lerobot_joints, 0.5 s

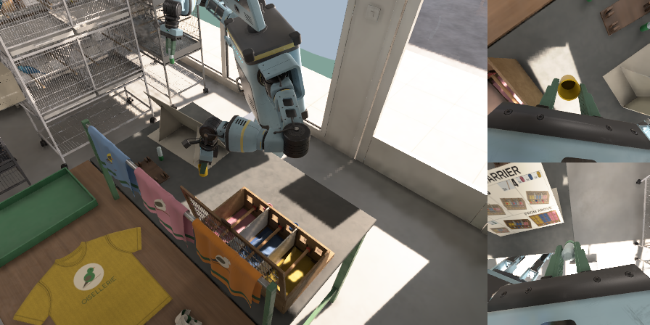R joints 138 67 -107 123 105 -81 20, 396 -283 364, 22 16 -96, 58 -82 0, 21. L joints 86 85 -77 122 82 -76 22, 388 408 212, 21 -6 -97, -26 -96 0, 37. Torso joints 497. Base. Camera 514 1390 1242, -20 -67 -72, -96 29 0
{"right_j1.pos": 138.4, "right_j2.pos": 67.5, "right_j3.pos": -107.2, "right_j4.pos": 123.2, "right_j5.pos": 104.9, "right_j6.pos": -81.5, "right_j7.pos": 19.7, "right_grip.pos": 19, "left_j1.pos": 85.9, "left_j2.pos": 85.0, "left_j3.pos": -76.9, "left_j4.pos": 121.9, "left_j5.pos": 82.3, "left_j6.pos": -75.7, "left_j7.pos": 22.2, "left_grip.pos": 34, "t1.pos": 496.6, "forward.pos": 0.0, "left.pos": 0.0, "turn_left.pos": 0.0}

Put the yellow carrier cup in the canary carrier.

{"right_j1.pos": 138.4, "right_j2.pos": 67.5, "right_j3.pos": -107.3, "right_j4.pos": 123.2, "right_j5.pos": 104.9, "right_j6.pos": -81.5, "right_j7.pos": 19.6, "right_grip.pos": 15, "left_j1.pos": 83.2, "left_j2.pos": 97.9, "left_j3.pos": -77.3, "left_j4.pos": 124.2, "left_j5.pos": 83.6, "left_j6.pos": -71.1, "left_j7.pos": 22.8, "left_grip.pos": 31, "t1.pos": 496.6, "forward.pos": 0.0, "left.pos": -0.1, "turn_left.pos": 0.0}
